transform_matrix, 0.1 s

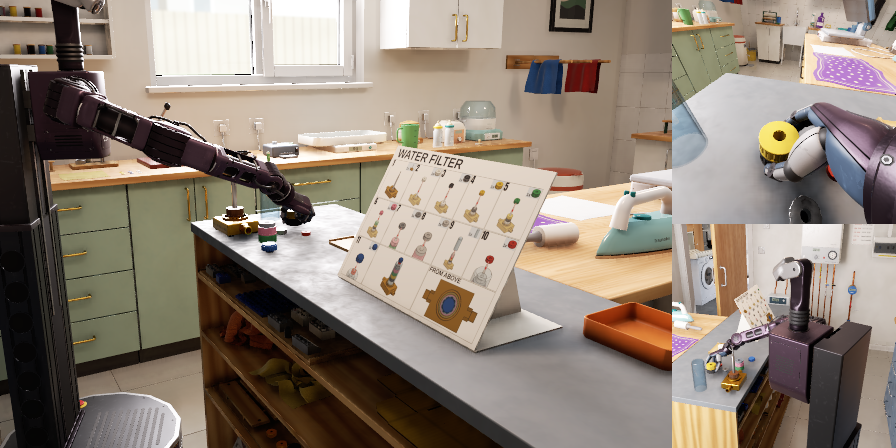R 613 -113 26, -10 57 -82, 98 17 0, 40, tips 13 12 105, 20 65 105, 6 64 105, -8 35 48, -18 34 43. Base. Camera 447 -1765 419, 16 96 -24, 99 -17 -1
matrix: -0.139 0.985 -0.103 0.613 0.807 0.173 0.565 -0.113 0.574 -0.004 -0.819 0.026; gripper: 0.040; thumb: 0.013 0.012 0.105; index: 0.020 0.065 0.105; middle: 0.006 0.064 0.105; ring: -0.008 0.035 0.048; little: -0.018 0.034 0.043
base: 0.000 0.000 0.000

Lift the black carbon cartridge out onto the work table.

matrix: -0.139 0.985 -0.102 0.612 0.807 0.173 0.565 -0.112 0.574 -0.003 -0.819 0.026; gripper: 0.026; thumb: 0.014 0.030 0.101; index: 0.019 0.055 0.103; middle: 0.005 0.055 0.103; ring: -0.008 0.035 0.047
